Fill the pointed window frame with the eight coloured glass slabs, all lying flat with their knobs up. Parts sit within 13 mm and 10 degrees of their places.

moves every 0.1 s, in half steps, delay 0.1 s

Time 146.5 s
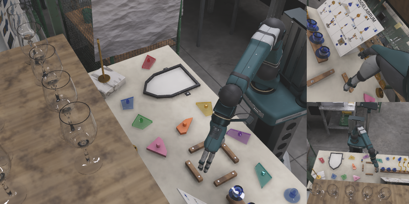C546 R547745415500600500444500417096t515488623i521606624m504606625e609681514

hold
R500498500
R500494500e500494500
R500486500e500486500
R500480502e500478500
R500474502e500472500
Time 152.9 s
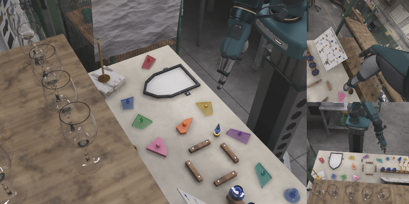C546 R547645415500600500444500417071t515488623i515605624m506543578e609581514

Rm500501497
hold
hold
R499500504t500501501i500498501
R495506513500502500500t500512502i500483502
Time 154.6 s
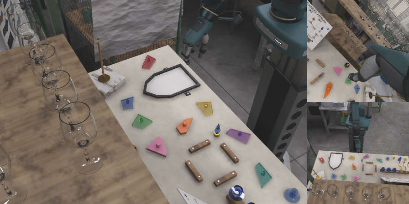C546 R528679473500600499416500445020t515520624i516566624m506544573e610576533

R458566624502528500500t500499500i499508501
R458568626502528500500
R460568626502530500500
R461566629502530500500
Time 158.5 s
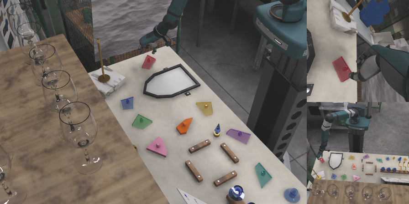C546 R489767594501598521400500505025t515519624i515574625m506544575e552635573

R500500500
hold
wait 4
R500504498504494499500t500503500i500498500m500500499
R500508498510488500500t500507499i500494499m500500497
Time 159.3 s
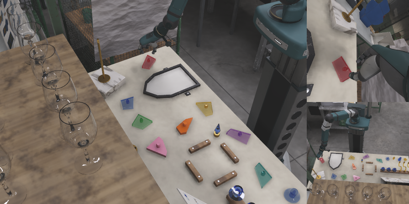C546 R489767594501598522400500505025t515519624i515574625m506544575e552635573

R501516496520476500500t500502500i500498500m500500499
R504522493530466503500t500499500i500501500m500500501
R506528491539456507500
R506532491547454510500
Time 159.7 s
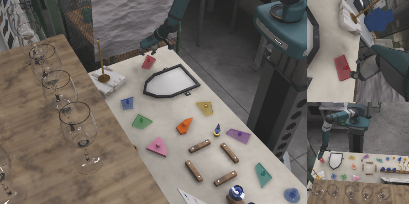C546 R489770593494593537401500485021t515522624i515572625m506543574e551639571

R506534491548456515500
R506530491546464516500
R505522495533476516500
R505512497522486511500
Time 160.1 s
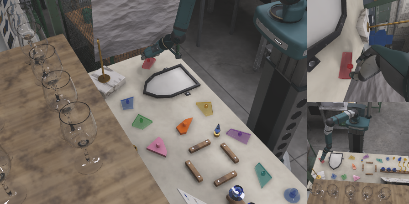C546 R489776592472575560410500457023t515521624i515573625m506544574e549649570

R502506498511494507500
hold
hold
R500500500500500500500
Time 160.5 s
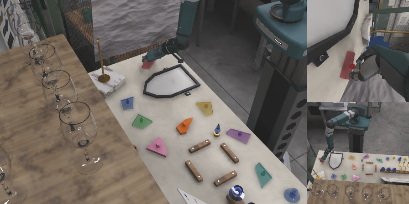C546 R489777592466569564412500453023t515521624i515573625m506544574e549651570

hold
R500504500
R500508500
R502510500
R500510500
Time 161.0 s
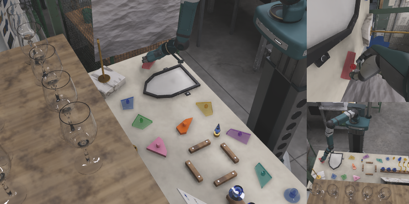C546 R489778592466569564412500453023t515521624i515573625m506544574e549653570

R500508500
R500508500
R500510500
R500512500
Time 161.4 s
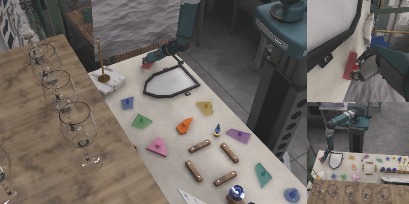C546 R489780592466569564412500453023t513521624i515573625m506544574e548654570

R500500500t503499501
hold
Rt504499501
hold
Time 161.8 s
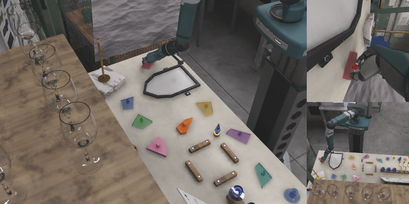C546 R489779593466569564412500453023t514521624i515573625m506544574e549654570

hold
Rt504499500
hold
R500498498
R500496498t503502500i500497500
R501496496t501504500m500500499
R503498495t500508499i500494499m500500497
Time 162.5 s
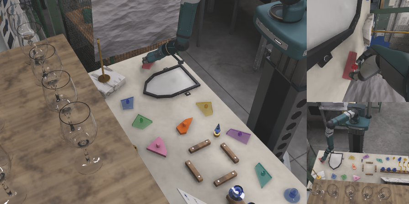C546 R489779592466569564412500453021t516522624i515572625m506544574e549653570

R503500497500498498500t500511498i501492498
R500502498t500507499i501494499m500500497
R500502500500500500500t499500501i499501501m500500503
Rt499499502i499501502m500500503
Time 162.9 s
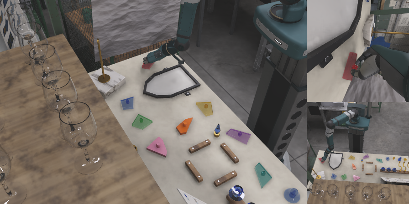C546 R490779592466569564412501453010t516530623i516566624m506543571e548653569

R500500500t499501501i499499501
Rt500504500i500496500
Rt500506500i500495500
Rt500506500i500495500
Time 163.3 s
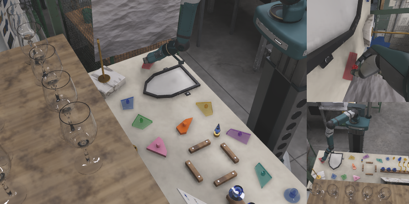C546 R490779592466569564412500453008t515531625i515564625m506543574e548653570

Rt501500500i500495500
Rt500502499i500498499
Rt501506498i501495498
Rt501511497i501492498m500500497
Rt501513496i501490497
Rm500500497
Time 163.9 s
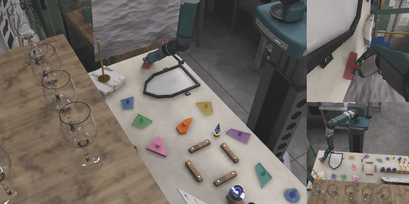C546 R490779592466569564412500453004t515533624i515562625m506544573e548653570

Rt501511497m500500497
Rm500500497
R500498500m500500497
hold
R500496500497502497500t501509497i502492497m500500497
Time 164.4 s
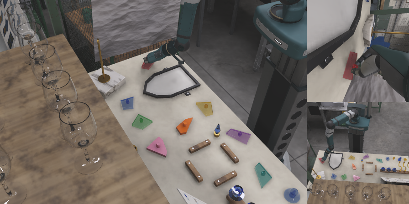C546 R490779592466569564412500453004t515534624i515562625m506544568e548653569

R500496502489506495500t500506499i501495499m500500497
R497494503477514491500
R495494505468524487500t500506498
R492492507456534484500t501508498i501492498m500501499
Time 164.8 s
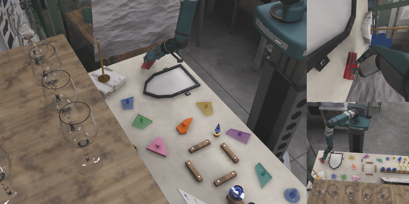C546 R490779592477580556408500462005t515534625i516563626m506544565e549649570

R494492507450544485500t501509497i501491497m500501499
R494494507449550489500i501490497m500501498
R496496507450554493500t501511497i501489497
R496496507453558500500
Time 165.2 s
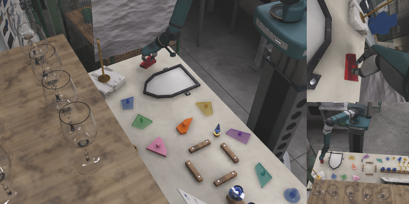C546 R489778592499596528400500496005t515534624i515562625m507545563e550645572

R498496508456558505500
R500498508457558507500t501509497i501491497
R503498507459560511500t502505498i501494498
R505500507461560518500t502504499i501495499m500499501
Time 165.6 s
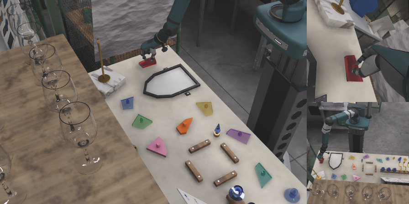C546 R489778593499600497407500537005t514534624i515562625m507545563e551645575

R507500508462558522500t502505499m500499502
R507502506463556527500t501507498i501494498
R509502504464554531500t501506498i501495498m500500502
R509504504465552537500t501507498i501494498
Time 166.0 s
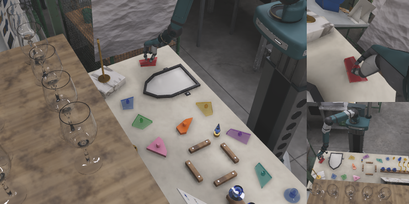C546 R490778593475594476430499571004t515534624i516562625m507544565e552647577

R512506503466548542500t501504499i500495499
R510506502472540541500
R510506502477530538500t501504499i500494498m500500501
R506506501483520529500t501506499i501493498
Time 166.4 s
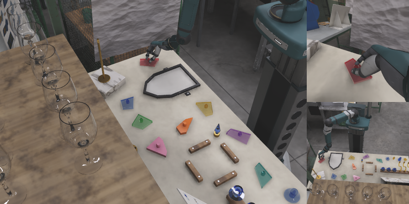C546 R490779593443576470454500589004t515534624i515562626m507544566e551654578

R504508499489512520500t501505499i501494498m500500499
R502506500495506511500t500502500i500498500m500500499
Rt500499500i500501500
Rt499497500i499503500
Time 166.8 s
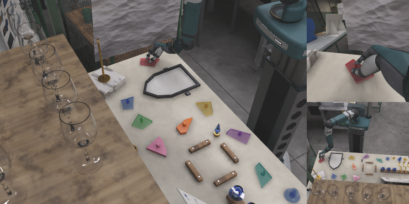C546 R490779593434569471459500591005t515534625i515563626m507544565e551658578

Rt499495500i499505500
Rt499491500i500507500m500500502
Rt499490500m500500504
Rt499490500i500505500m500500505
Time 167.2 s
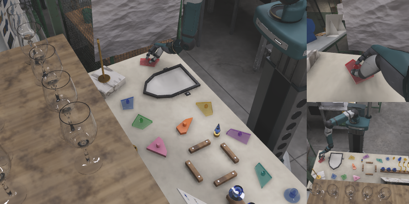C546 R490779593434569471459500591015t516527624i515569625m507544567e551658578

R500502498500498498500m500500506
R498498500505494489500m500500505
R496496499511486478500t499499500i500499500
R492494500522474464500t499505499i500496499
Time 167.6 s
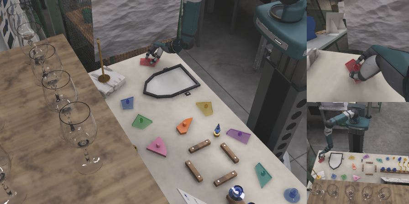C546 R490779593440574470455500589022t516521624i515571625m507544573e551655578

R490492500531458452500t500510499i501492499m500500498
R488492497538446449500t500511499i501492499m500500497
R489492495541438452500t501509499i501494499m500500497
R491494494544434461500t499496501i499504501m499500502
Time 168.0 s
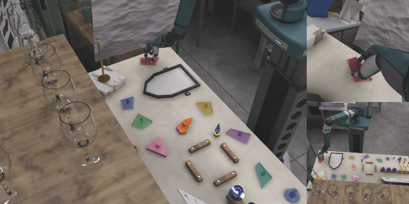C546 R490779593479595478427499568008t516531623i516563624m507544571e552647577

R491496494544432469500m499500502
R493498492544432477500
R496500491543436483500m500500502
R498500491533450489500t500499500
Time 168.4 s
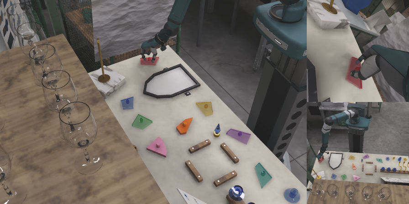C546 R489778593501600505404500526016t515525624i515568625m506544573e551645574

R499500494522470495500
R498500498511484498500
hold
R500500498
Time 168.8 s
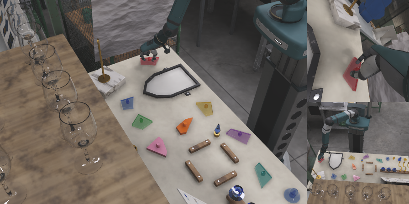C546 R489778593502599516401500511017t515525624i515569626m506544574e551645573

hold
hold
hold
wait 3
R500498502504494499500
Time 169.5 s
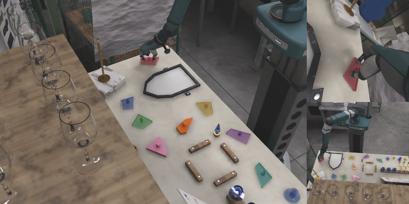C546 R489778592502599516401500512017t515525624i515569626m506544574e550645573

R500498502512486501500
R502500500522472501500
R504504499533462501500
R506504501544452504500
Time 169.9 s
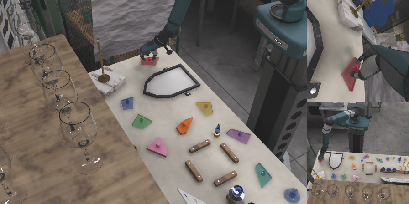C546 R489778593498595530400500494017t515525624i515569626m506544574e550645573

R508506502551450509500
R510506502552454514500
R510508500550462515500
R506506499538472515500
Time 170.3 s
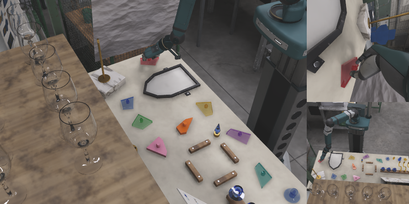C546 R490779595476578558408500462017t515525624i515569626m506544574e549650572

R506506499526484512500t500505500i500495500
R502502500513492507500
Rt500505500i500494500
Rt500504500i500494500
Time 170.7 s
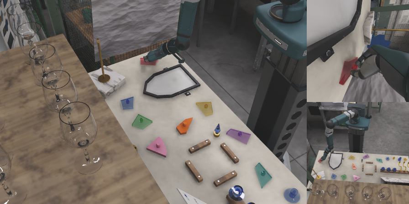C546 R491779595467569564411500455010t515529624i515564626m506544574e549653571

Rt500504500i500494500
Rt500504500i501494500
Rt500502499i500497499
Rt500506498i501493497m500500498
Rt501510497i502490496m500500497
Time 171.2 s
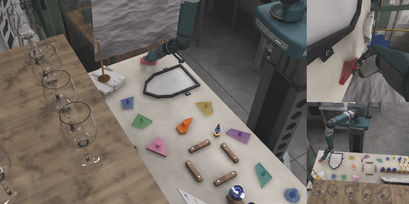C546 R490779595468569564411500455006t515531624i516560625m506544574e549653571

Rt501511497i502490497
Rm500500497
Ri501490497m500500497
Rm500500497
R500498500m500500497
hold
R500496502496502499500m500500497
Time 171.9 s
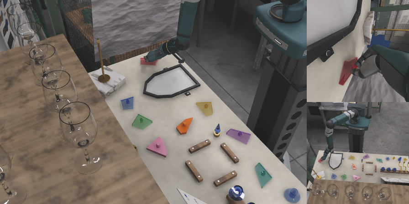C546 R490779595468569564411500455005t515532624i516560625m506544568e549653571

R500496502491506496500
R497494503481512492500m500500497
R495494503470520487500
R495492505460530485500m500500497
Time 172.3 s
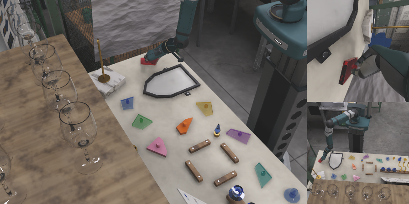C546 R490779595475576559408500461006t515532624i516560625m506544565e549649572

R494492507454538486500
R496494509451546489500
R496496509452550493500
R496496507455552498500t501509497i502492497m500501499
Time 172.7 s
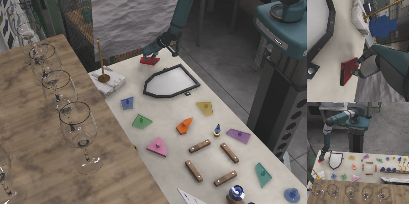C546 R490778596496593535401500489006t515531624i516559625m506544563e551645574

R496496507459552501500t501508498i501493498
R500498508460554505500t501505499i501496499m500500501
R502498509461554510500i500496499m500499503
R505500507464554513500
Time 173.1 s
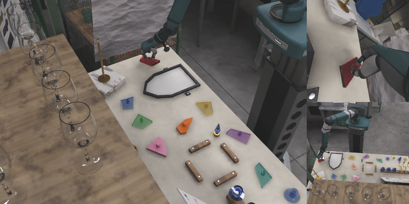C546 R490778596501600506404500527006t515531624i516560626m506545563e552645576

R505500505465554517500m500500503
R505500505467552519500
R505500505470548522500
R507502506475540521500
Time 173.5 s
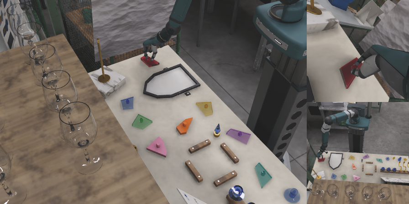C546 R490778596487598484421500561006t515531624i516560626m507544566e552646578

R505502503480532518500
R504500501487520513500
R504500501492512508500
hold
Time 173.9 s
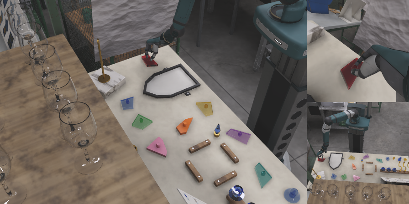C546 R491778596472593476434500575006t515531624i516560626m507544566e552647579

R500500500t501506498
Ri501494498
Rm500500499
hold
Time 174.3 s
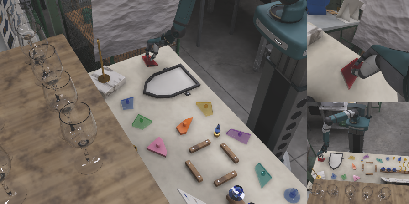C546 R491778596470592475435500576006t515531624i516560625m507544566e552647579

Rt501507498
R500500500m500500499
R500502500i501494498
Rt501505499i501495499
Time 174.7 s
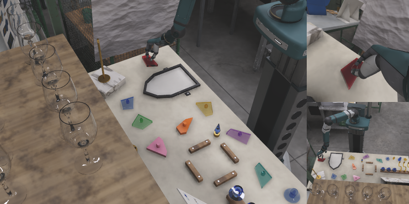C546 R491778596471592475435500576006t515531624i516560625m507544565e552647579

R500502500t500502500i500498500
Rt500499500i500501500m500500501
Rt500497500i500503500
Rt500495500i500505500
Rt500493500i500508500m500499503
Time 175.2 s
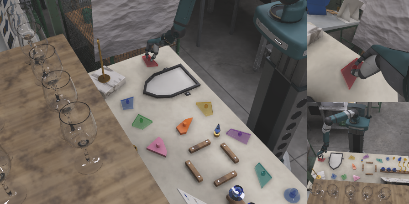C546 R491779596471592475435500576010t515529624i516563626m507544566e552648579

Rt499492500i499506500m500499505
Rm500499505
Rt499495500m500500505
Rt500497500m500500502
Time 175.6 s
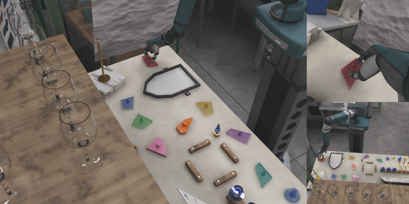C546 R491779596471592475435500576019t515522624i515569626m507543571e552648579

Rm500500502
Rt500502501m500500502
Rt500504500i500496499m500500501
Rt500506500m500501498
Rt500503500i500501500m499501501
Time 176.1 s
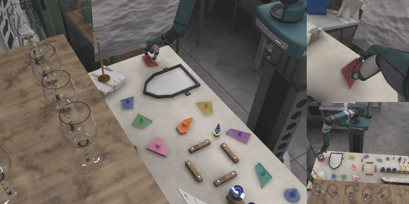C546 R491779596471592475435500576016t515523624i515566625m507543573e552648579

Rt500502500
Rt499501500
R500500500502498498500
R498500500505492495500
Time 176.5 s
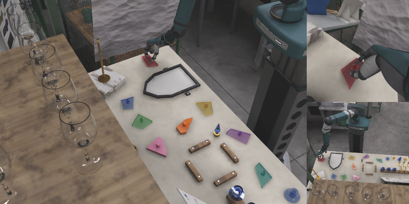C546 R491779596471592475435500576017t516525624i515569625m506544574e552647579

R496500499513482489500
R494500499521468480500
R493498496530454476500t499500500
R493498494534446477500
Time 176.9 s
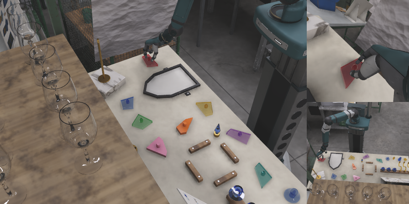C546 R490779596487598484420499560016t515526624i515569625m506544574e552646578

R493498492535444479500
R495498493535448483500t499499500
R497500493529458490500t500499500
R499500494520470494500
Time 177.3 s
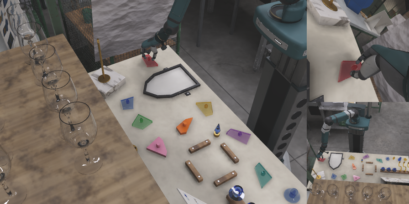C546 R490778596501600506404500528017t514525624i515569625m506544574e551645576

R499500496511484496500t501505500i500495500
R498500498504494499500
Ri500495500
Rt500504500i500495500
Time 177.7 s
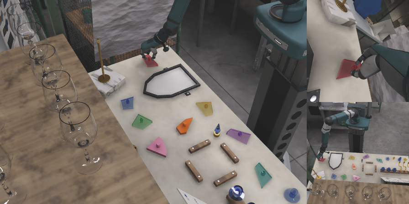C546 R490778596502599511402500520010t515529624i515565626m506544574e551645575

Rt500504500i500495500
Rt500502500i501494500
Rt500499500i501494500
Rt500503499i500497499
